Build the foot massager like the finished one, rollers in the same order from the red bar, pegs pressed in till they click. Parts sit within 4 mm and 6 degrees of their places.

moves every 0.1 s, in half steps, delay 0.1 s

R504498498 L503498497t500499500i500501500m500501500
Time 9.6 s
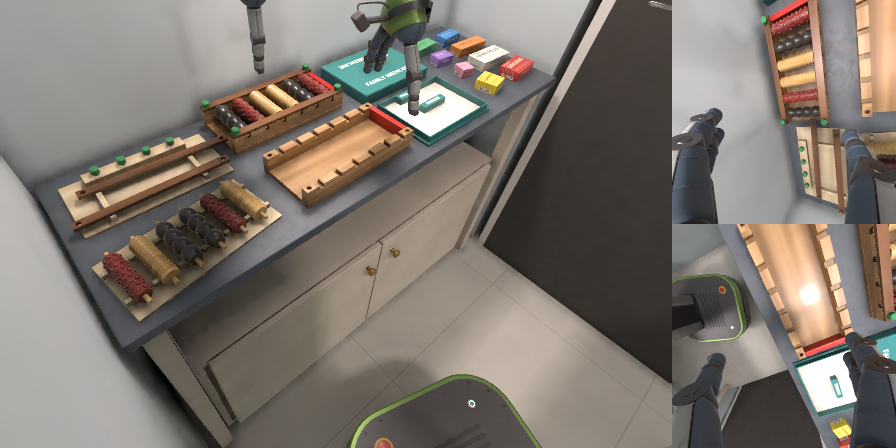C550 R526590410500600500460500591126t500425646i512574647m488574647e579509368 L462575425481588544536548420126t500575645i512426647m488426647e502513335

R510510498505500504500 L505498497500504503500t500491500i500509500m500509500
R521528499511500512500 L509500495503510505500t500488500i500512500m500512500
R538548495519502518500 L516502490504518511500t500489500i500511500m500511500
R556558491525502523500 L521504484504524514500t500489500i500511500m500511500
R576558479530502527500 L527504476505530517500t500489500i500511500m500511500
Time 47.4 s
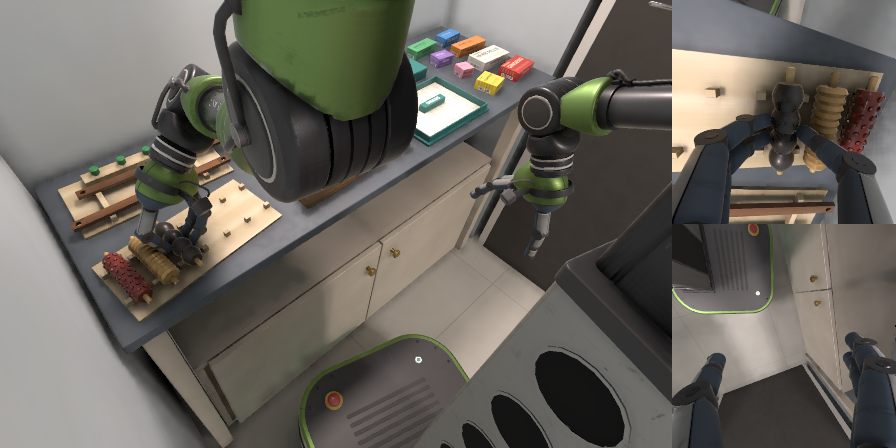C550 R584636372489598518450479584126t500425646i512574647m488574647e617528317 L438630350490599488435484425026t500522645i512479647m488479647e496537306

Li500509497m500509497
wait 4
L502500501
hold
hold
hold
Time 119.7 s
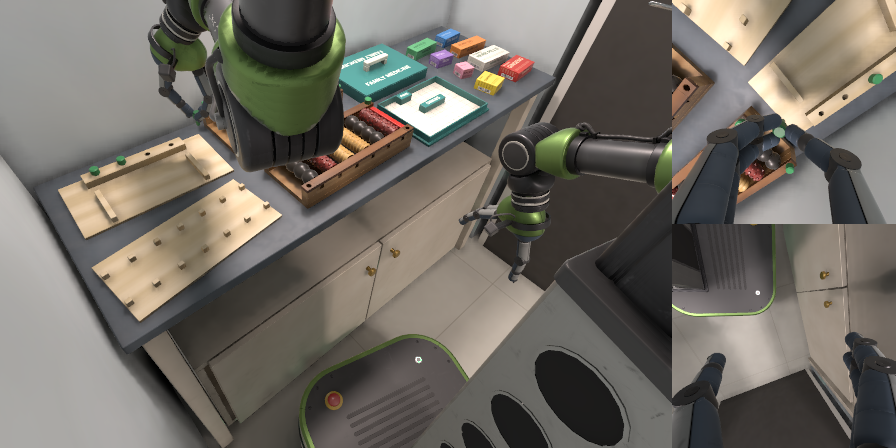C550 R584656372489598518450479584126t500425646i512574647m488574647e617548317 L438609411499600500400499508004t500509645i512489646m488489646e487553329

L648498523
L649500522
L649498522t500489495i500511495
L649498522
L648498523
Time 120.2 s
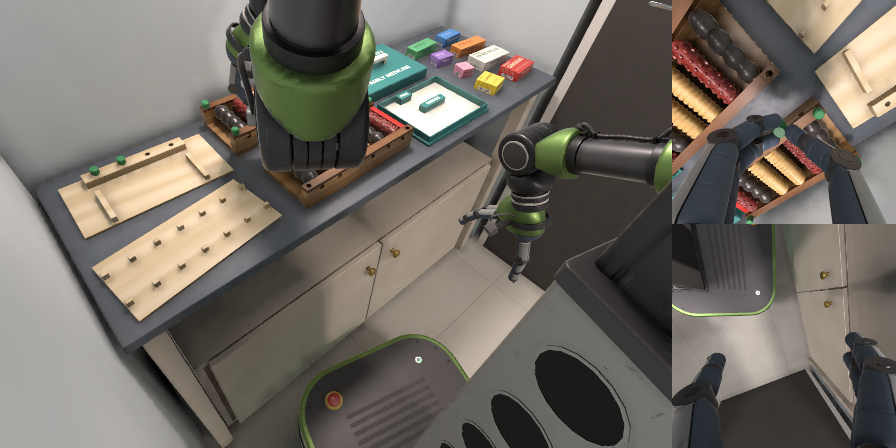C550 R584656372489598518450479584126t500425646i512574647m488574647e617548317 L468609416499600500400499508004t500509645i512489646m488489646e494554329

L648498523
L648498523
L649498522
L648498523
L648498523
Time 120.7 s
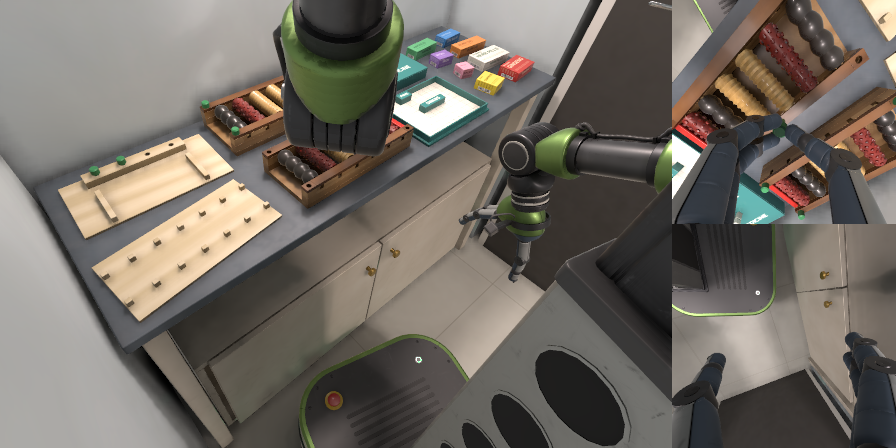C550 R584656372489598518450479584126t500425646i512574647m488574647e617548317 L498608421499600500400499508003t500510645i512489646m488489646e502552335

L648498523
L647498522
L641498520
L622502517
L596506513
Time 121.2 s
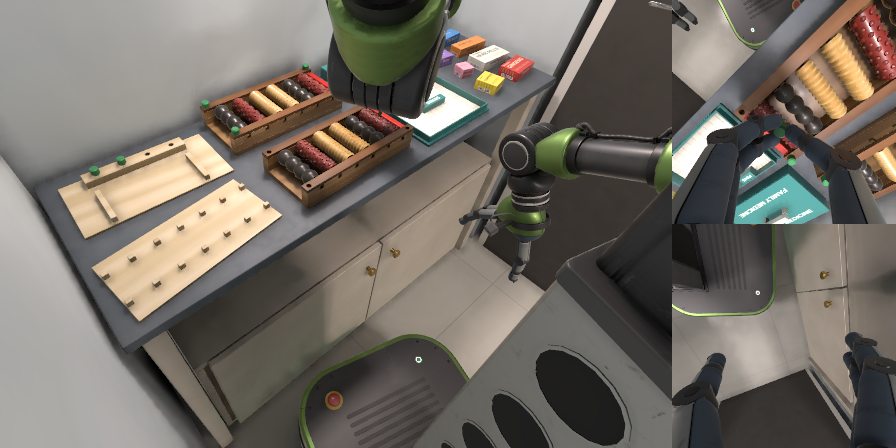C550 R584656372489598518450479584126t500425646i512574647m488574647e617548317 L528609426499600500400499508003t500510645i512489646m488489646e513546345

L562516508
L534522503
L514520499
hold
hold
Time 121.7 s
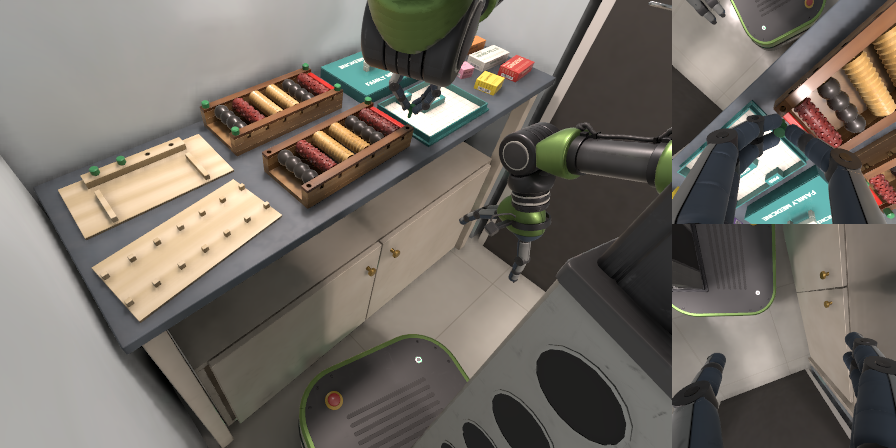C550 R584656372489598518450479584126t500425646i512574647m488574647e617548317 L541612428499600500400499508003t500510645i512489646m488489646e521541351

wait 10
L497498497
hold
hold
hold
L500502494
L499506492501498498500
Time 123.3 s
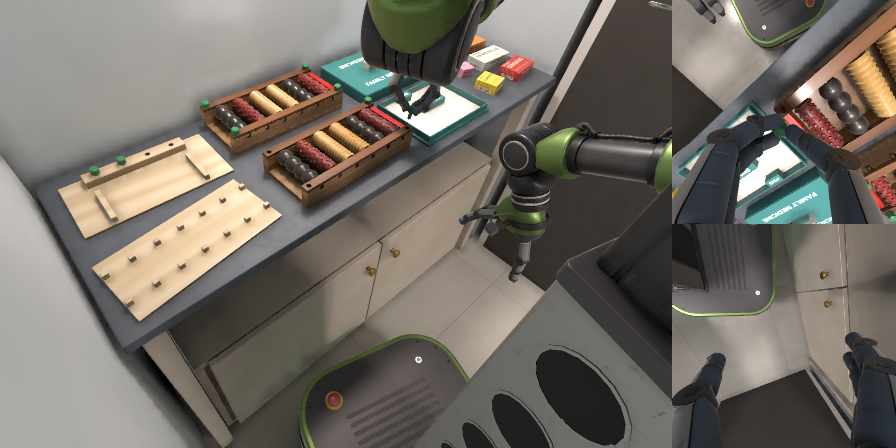C550 R584656372489598518450479584126t500425646i512574647m488574647e617548317 L541612428500600500400500508003t500510645i512489646m488489646e520541351

L499510489
L498512487
L496512489
L496512489
L496512492
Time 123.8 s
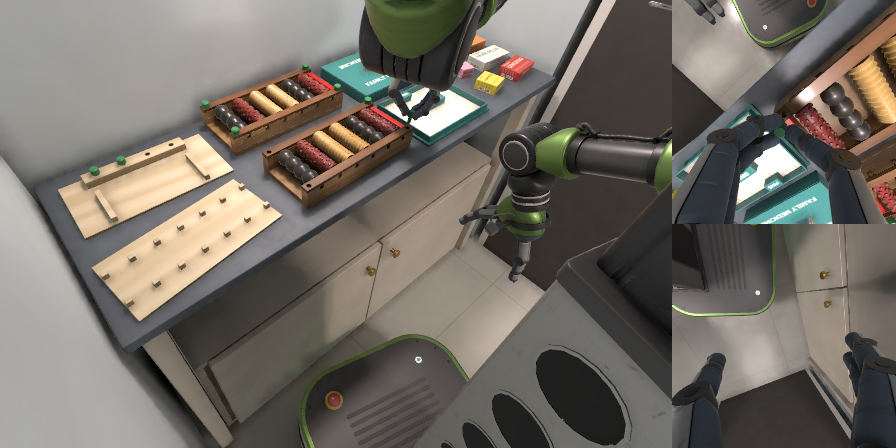C550 R584656372489598518450479584126t500425646i512574647m488574647e617548317 L541614427500600500400500507003t500510645i512489646m488489646e520542350

L500512494
L500510497
L500510497
hold
hold
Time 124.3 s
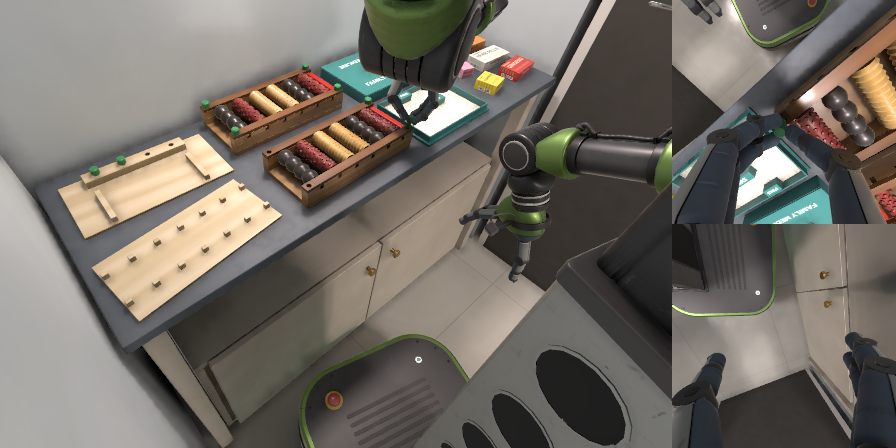C550 R584656372489598518450479584126t500425646i512574647m488574647e617548317 L541617426500600500400500507003t500510645i512489646m488489646e520542350

Lt500490496i500511495m500510496
hold
hold
L498504499
L498510499
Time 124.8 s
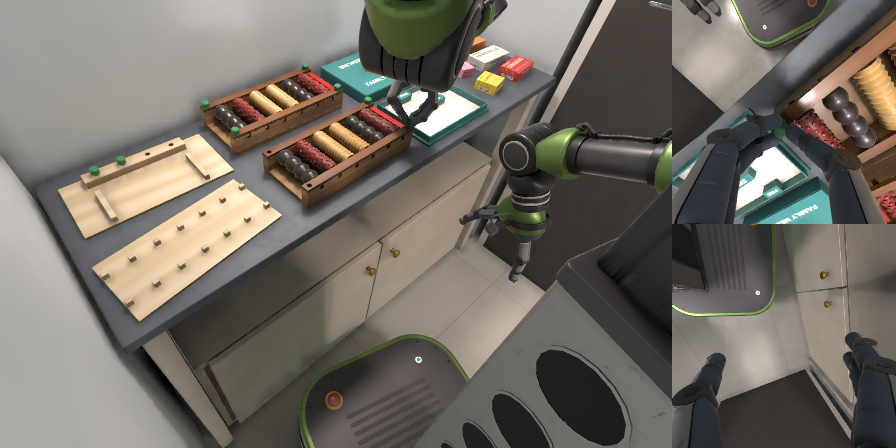C550 R584656372489598518450479584126t500425646i512574647m488574647e617548317 L541617426500600500400500507003t500510645i512490646m488489646e520542350

L500514497
L498516496
L498514496
hold
hold
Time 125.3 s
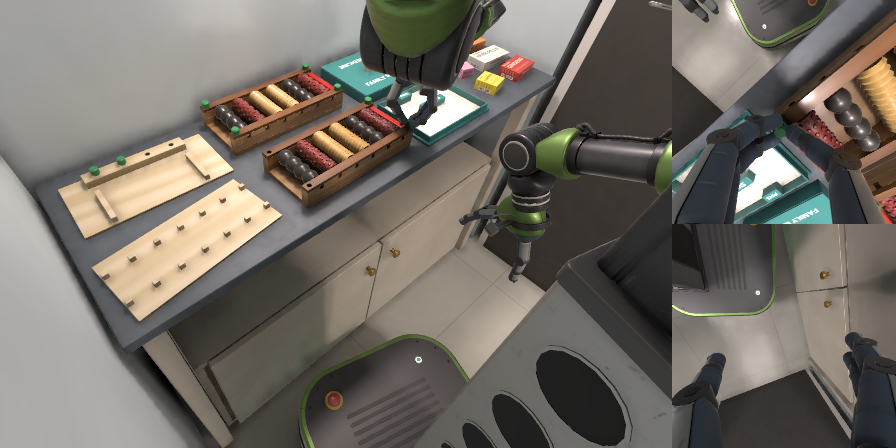C550 R584656372489598518450479584126t500425646i512574647m488574647e617548317 L541619426500600501400500507003t500510645i512490645m488489646e520542350

hold
L500508497
L500510497t500492497i500508497m500507497
Lt500497499i500503499m500503499
Lt500501500i500499500m500499500
Lt500502500i500498500m500497500
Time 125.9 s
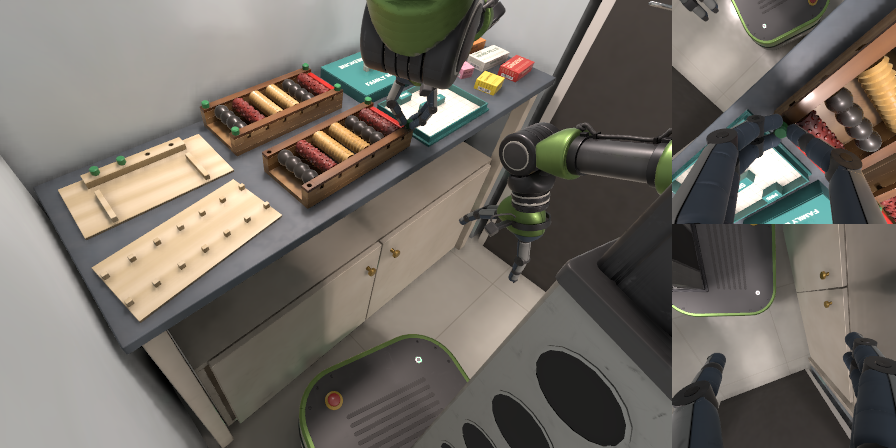C550 R584656372489598518450479584126t500425646i512574647m488574647e617548317 L541620426500600501400500507004t500511645i512490645m488489646e520542351

Lt500502499i500496500m500496500
hold
L498498499t500505500i500496500m500496500
L498486499t500516501i500487501m500488501
L500472497t500522501i500485501m500486501
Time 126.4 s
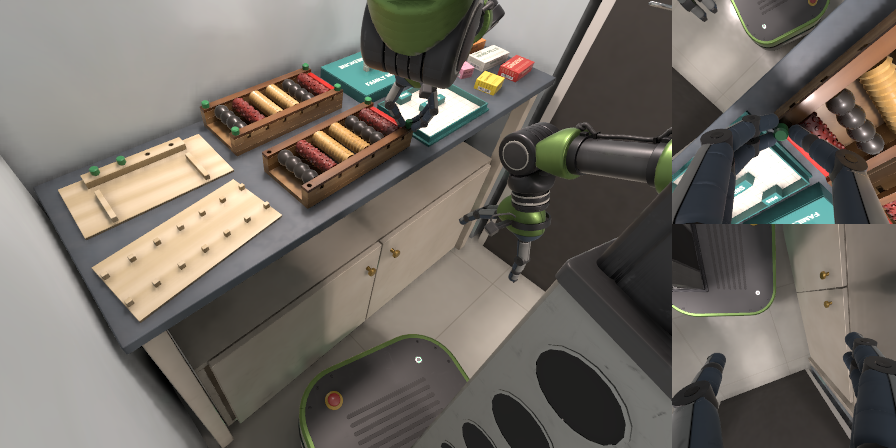C550 R584656372489598518450479584126t500425646i512574647m488574647e617548317 L541620426500600500400500507014t500515645i512485645m488484646e520542351

L503462497i500489501
L508462496t500505500
L517472496t500498500i500498500
L525484495
L532492496
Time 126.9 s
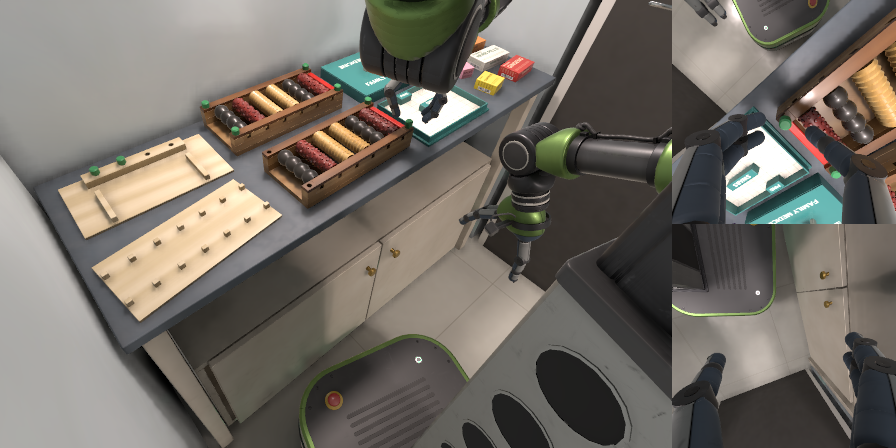C550 R584656372489598518450479584126t500425646i512574647m488574647e617548317 L543614426500600500400500507043t500532646i512472647m488471647e520542350

L534498494
L528504495
L519512496
L511518496
L504524495
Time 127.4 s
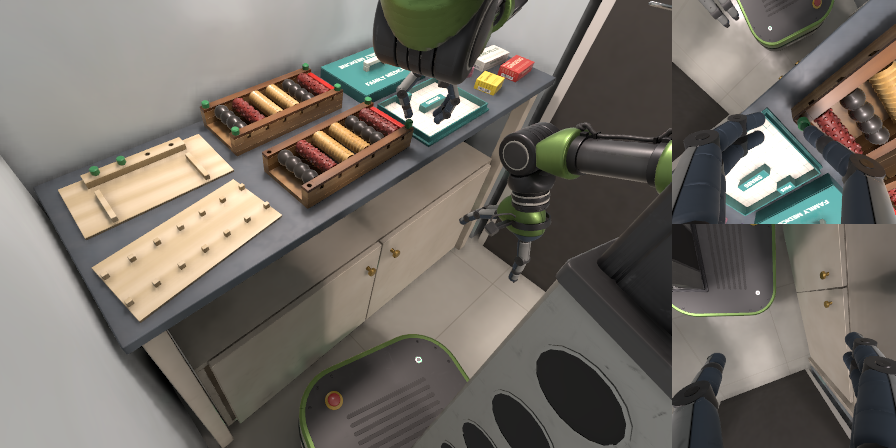C550 R584656372489598518450479584126t500425646i512574647m488574647e617548317 L549615426500600500400500507042t500530646i512471647m488471647e524540351

L501524496
L501526496
L501524496498500499500t500498500
Lt500497500
Lt500496500
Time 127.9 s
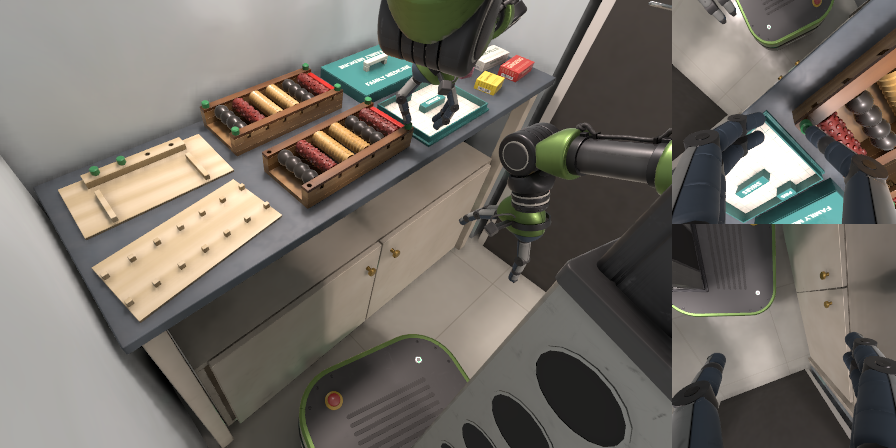C550 R584656372489598518450479584126t500425646i512574647m488574647e617548317 L549618426499600501400499507044t500533645i512471647m488471647e525539353

hold
Lt500495500
hold
L497502495t500500501i500508500m500509499
L488486492t500499500i500501500m500502499
L462474489t500495499i500503499m500504499
L423470482t500492499i500503499m500504499
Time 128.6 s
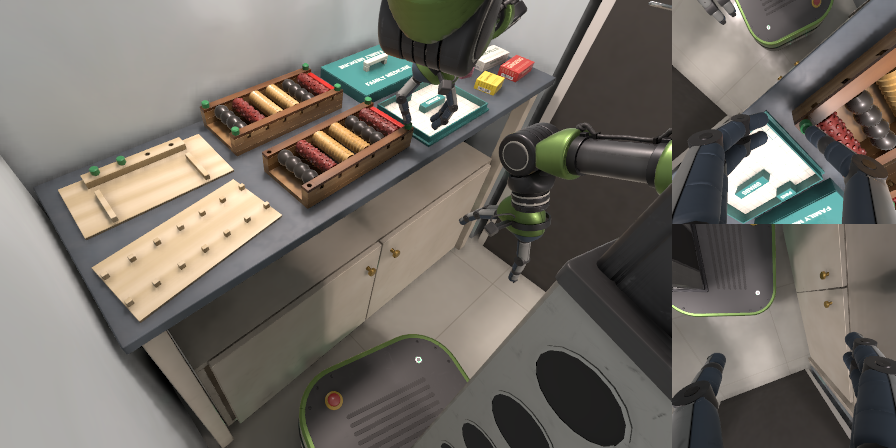C550 R584657372489598518450479584126t500425646i512574647m488574647e617548317 L548618426499600500400499507040t500532645i512475647m488476646e525539352

L389476477t500493499i500504499
L364488472t500499501i500502501m500502501
L356494469t500497501i500503501m500503501
L353498470t500497501i500503501m500503501
L353500470t500496500i500505500m500504500
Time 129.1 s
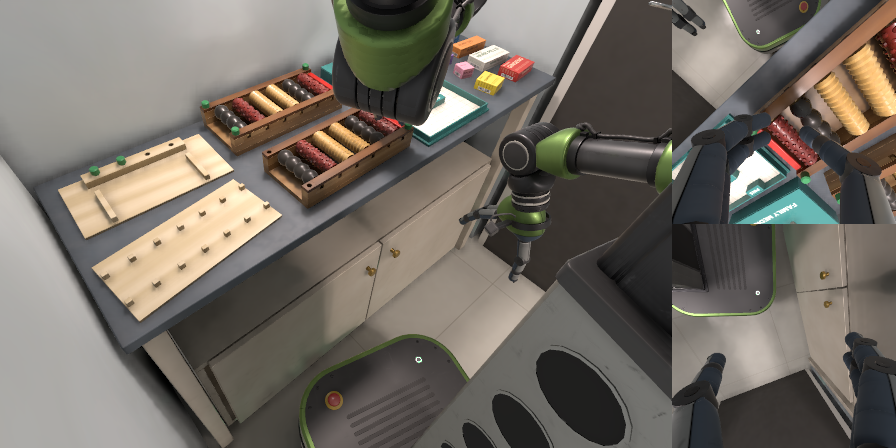C550 R584656372489598518450479584126t500425646i512574647m488574647e617548317 L528614422501600500400501507030t500525645i512478647m488479647e512548341

L353500470t500495500
L353500470t500496499i500503499m500503499
L353500470t500492497i500506498m500507498
L353500470t500498500i500502500m500502500
L353500470t500496499i500504499m500504499
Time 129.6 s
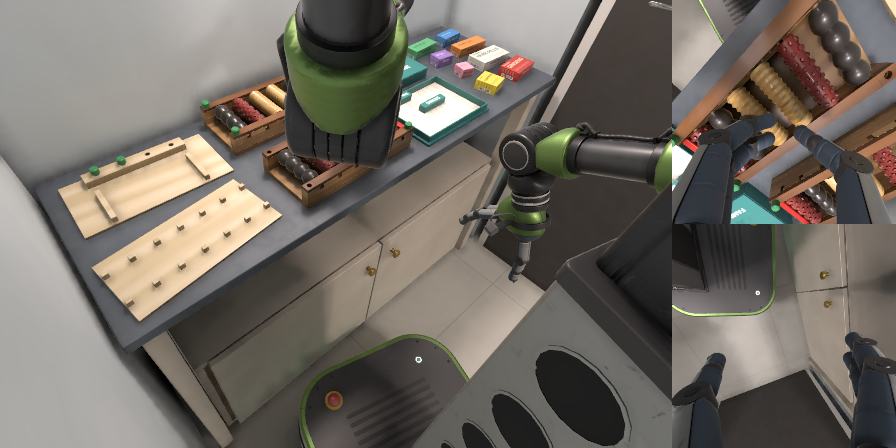C550 R584656372489598518450479584126t500425646i512574647m488574647e617548317 L498614416501600500400501507017t500518644i512484646m488484646e501554330

L353500470t500503502i500497501m500496501
L354500471
L354500471
L354500471
L353500470
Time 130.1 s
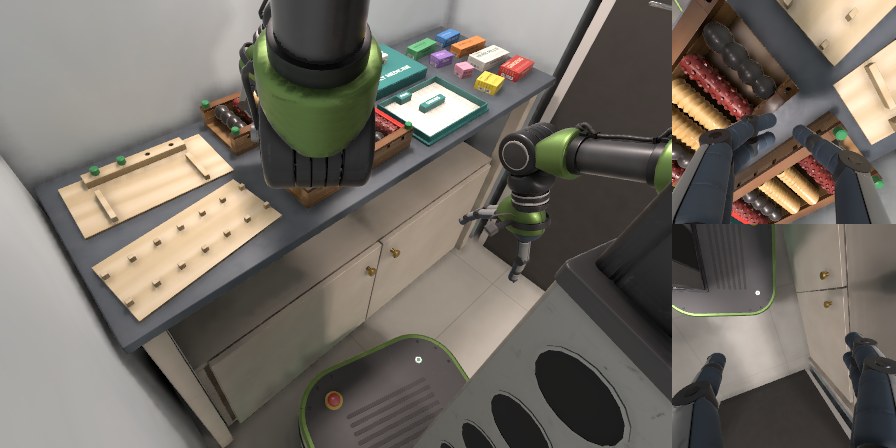C550 R584656372489598518450479584126t500425646i512574647m488574647e617548317 L468614410501600500400501507018t500518646i512483646m488483646e495555324

L353500470
L354500471
L353498472
L353498472
L354498471
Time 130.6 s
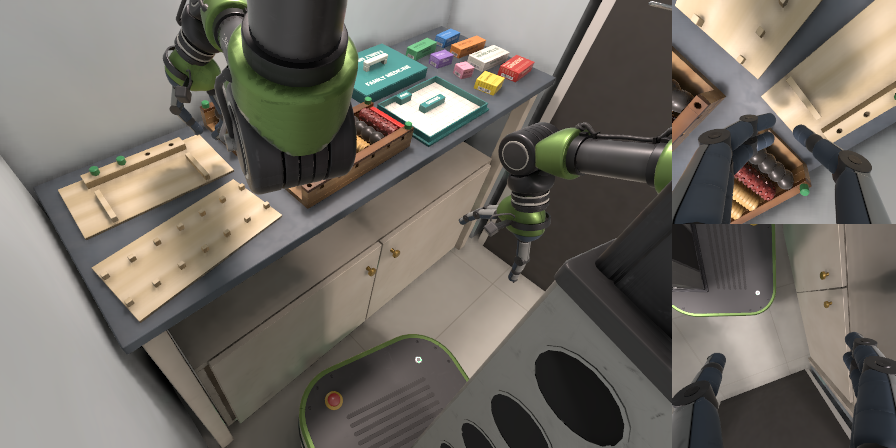C550 R584656372489598518450479584126t500425646i512574647m488574647e617548317 L438615405501600500400501507019t500519646i512483646m488483646e488555324

L354500471
L356500469
L366504473
L386512477
L418526483
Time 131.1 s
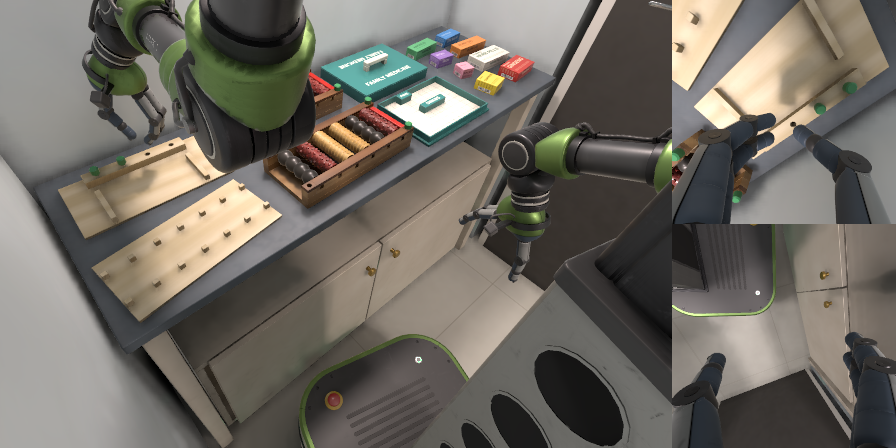C550 R584656372489598518450479584126t500425646i512574647m488574647e617548317 L409615399501600500400501507019t500519646i512483646m488483646e478552330

L452536488
L480534493
L495522496
hold
hold
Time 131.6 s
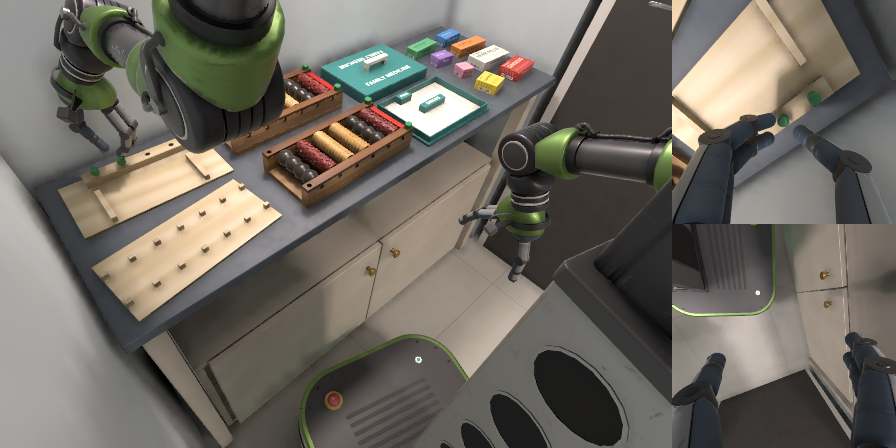C550 R584656372489598518450479584126t500425646i512574647m488574647e617548316 L398621397501600500400501507019t500519646i512483646m488483646e472549333

hold
hold
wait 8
L500508500
L499518502500502500500
L499524502
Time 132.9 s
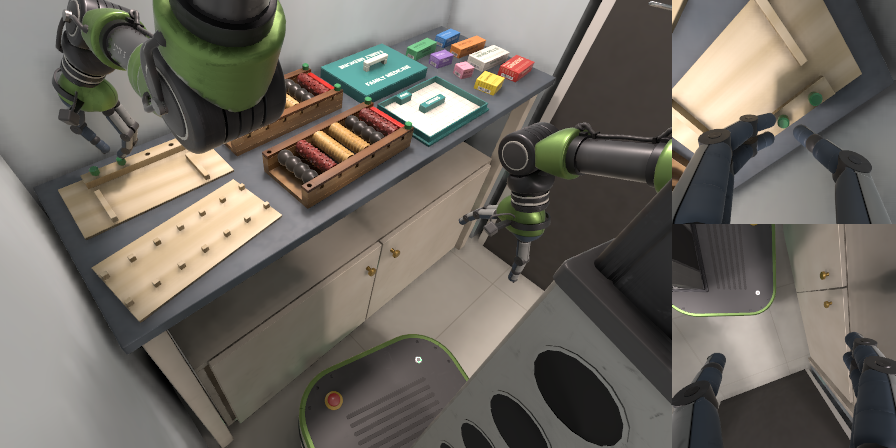C550 R584656372489598518450479584126t500425646i512574647m488574647e617548317 L398622397500600500400500507019t500519646i512483646m488483646e472549333

L499524502
L500522500
L500520500
hold
L501506498
